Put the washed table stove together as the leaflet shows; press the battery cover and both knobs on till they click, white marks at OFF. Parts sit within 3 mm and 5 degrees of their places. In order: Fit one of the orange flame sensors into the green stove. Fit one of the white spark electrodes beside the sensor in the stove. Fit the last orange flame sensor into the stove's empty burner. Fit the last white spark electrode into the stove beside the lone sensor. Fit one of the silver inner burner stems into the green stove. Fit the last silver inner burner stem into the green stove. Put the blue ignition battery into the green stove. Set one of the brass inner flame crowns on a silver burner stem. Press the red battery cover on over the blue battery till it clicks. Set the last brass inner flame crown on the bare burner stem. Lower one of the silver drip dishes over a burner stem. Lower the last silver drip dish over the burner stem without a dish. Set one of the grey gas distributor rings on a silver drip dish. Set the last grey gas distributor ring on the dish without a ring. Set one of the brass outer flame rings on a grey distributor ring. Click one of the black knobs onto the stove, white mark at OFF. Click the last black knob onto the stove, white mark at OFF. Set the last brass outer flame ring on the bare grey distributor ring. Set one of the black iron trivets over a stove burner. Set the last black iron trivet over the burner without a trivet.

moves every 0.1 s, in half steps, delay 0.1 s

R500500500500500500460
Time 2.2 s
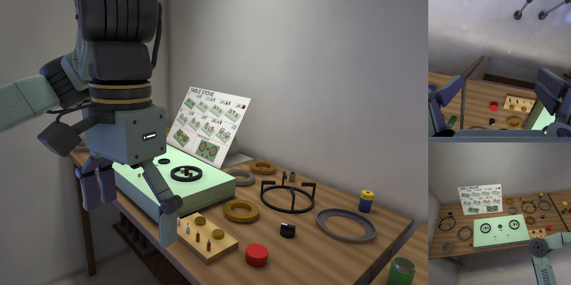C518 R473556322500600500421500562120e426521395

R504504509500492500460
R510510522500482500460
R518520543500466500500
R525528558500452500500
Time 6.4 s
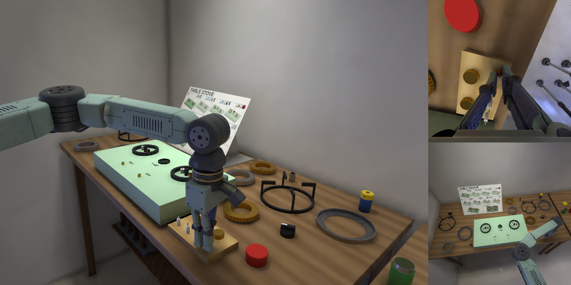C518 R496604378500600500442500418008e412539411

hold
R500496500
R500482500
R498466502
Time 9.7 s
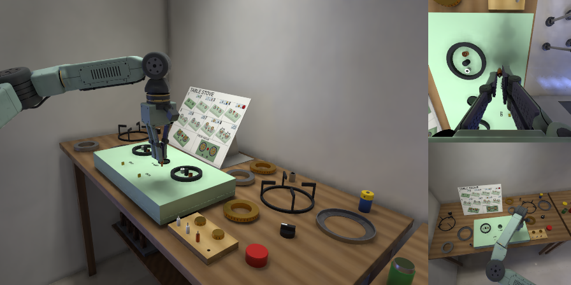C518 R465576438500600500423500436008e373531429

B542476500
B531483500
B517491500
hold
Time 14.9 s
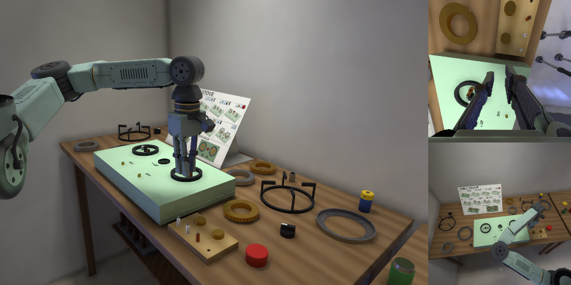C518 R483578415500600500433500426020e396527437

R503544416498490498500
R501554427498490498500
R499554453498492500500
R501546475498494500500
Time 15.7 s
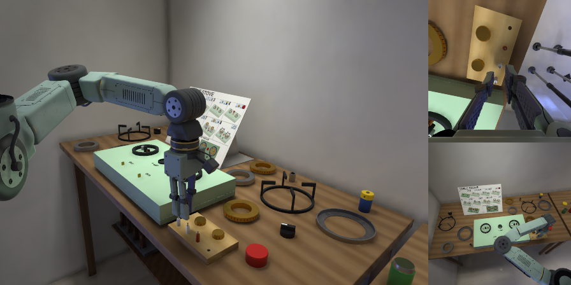C518 R483594393500600500442500419020e405529438

hold
hold
R500516500
R502530500
R502532500
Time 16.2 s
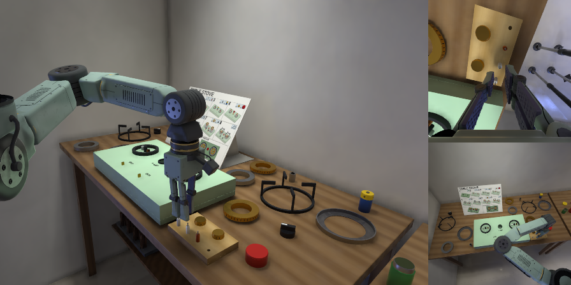C518 R483595393500600500442500419020e405530438

R500524500
R500522498
R500524500
R500518500
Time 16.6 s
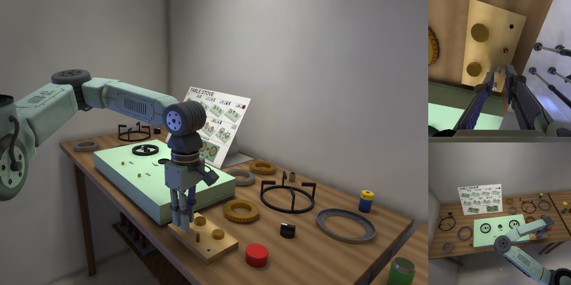C518 R483601393500600500442500419020e406532439

R500510500
R500504500
hold
hold
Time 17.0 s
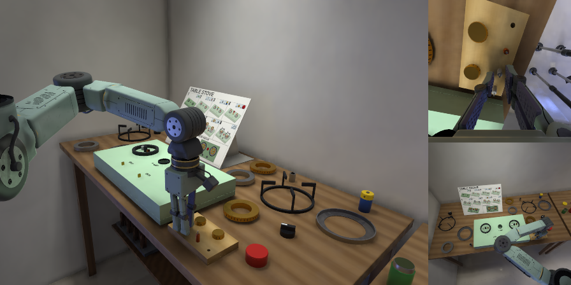C518 R484604393500600500442500419020e406534439

R500500500500500498487
hold
hold
hold
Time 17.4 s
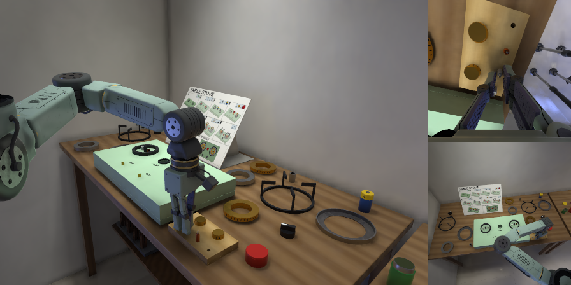C518 R484604393500600500442500419010e406534439

R500498500
R500484500
R500464502500500500497
R499442506500506500500
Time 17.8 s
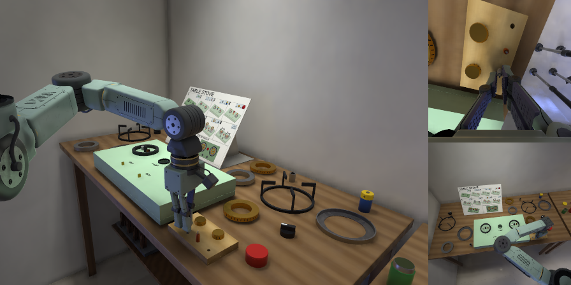C518 R484602393500600500442500419008e405533439

R497428515500514502500
R495420538500518502500e473484497
R492420565500522500500e460488495
R488438590500522500500e453498497
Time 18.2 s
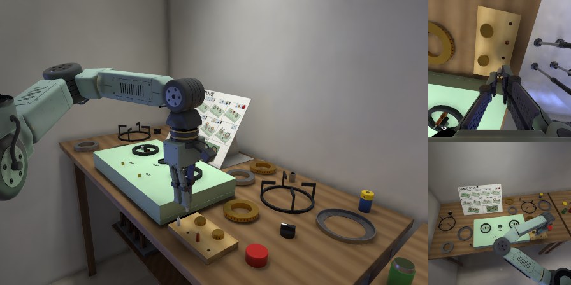C518 R483586399500600500434500425008e402528438

R487460602500524502500
R486480610500524502500
R485492615500522500500
R485500617502522500500
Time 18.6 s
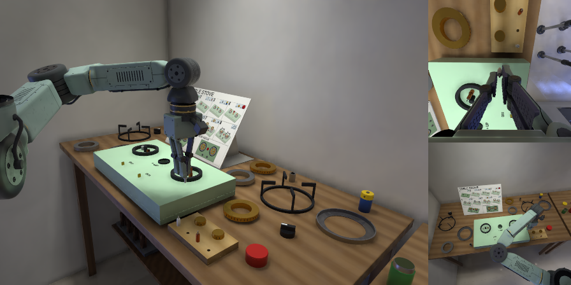C518 R480579423500600499421500439008e391531437

R485502615502522500500
R486506610502522502500
R485508605502520502500
R489510583502518500500
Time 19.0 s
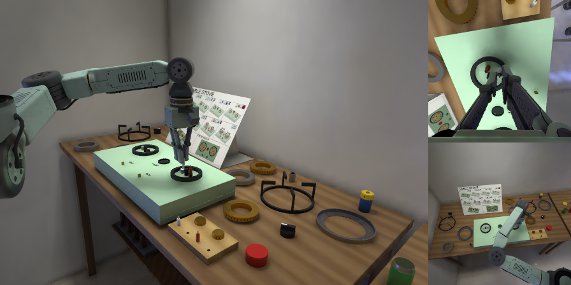C518 R477579446500600499412499452008e388534438

R493512562502514500500
R497512537502508500500
R499510516
hold
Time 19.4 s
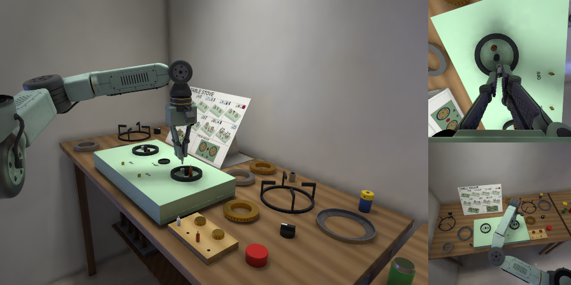C518 R475581455500600499409500458008e388536438

R500502502
hold
hold
R500508500
R500516500
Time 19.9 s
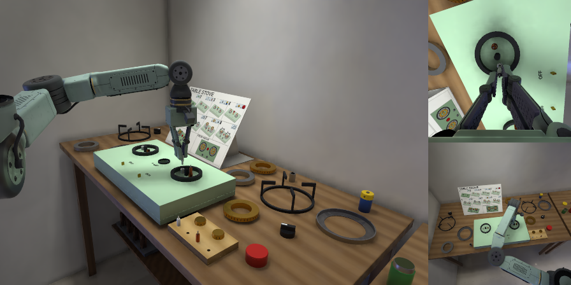C518 R475582455500600500409500458008e388537438

R500518500
R500512500
R500510500
R500512500
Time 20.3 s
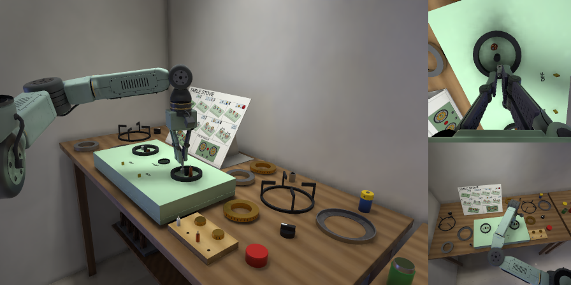C518 R475585455500600500409500458008e388538438

R500514500
R500514500
R500510500
R500508500
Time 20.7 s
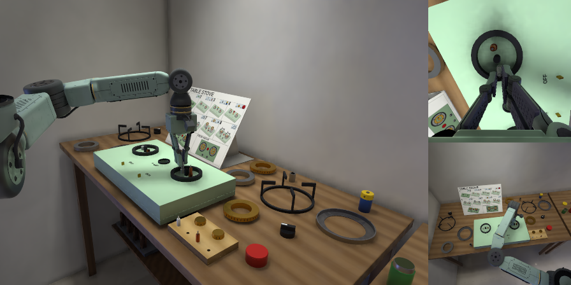C518 R475588455500600500409500458008e387539438

hold
hold
hold
R500500500500500500512
hold
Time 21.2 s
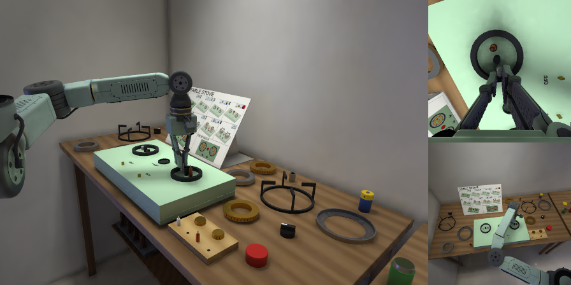C518 R475588455500600500409500458008e387540438

hold
hold
hold
hold
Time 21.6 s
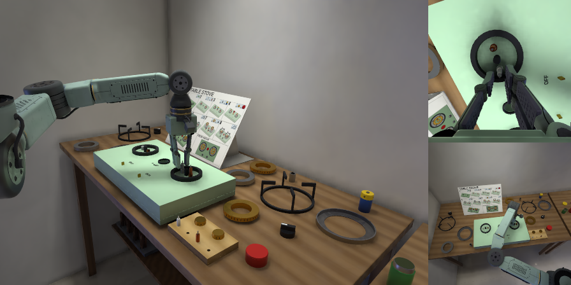C518 R475589455500600500409500458020e387540438

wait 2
R500484500
R502466498
R503448485500498500500
R506442468500496500500e507452493
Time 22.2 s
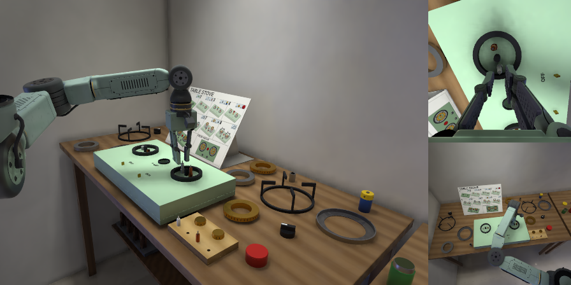C518 R476582454500600500410500457020e388536438

R513452439500492500500e506440489
R520472411500490500500e508452490
R523490394498490500500
R523502392498490500500
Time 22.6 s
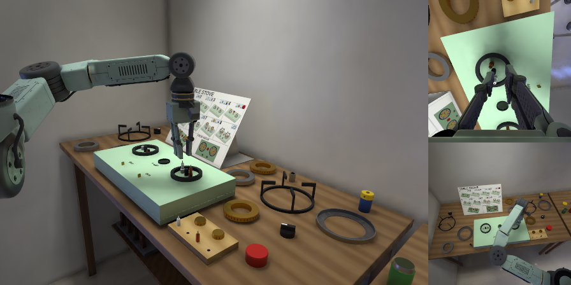C518 R479575438500600500413500452020e390527436

R523510392498490500500
R523512394500490500500
R523514392498492500500e542500504
R523516394498492498500e548508505
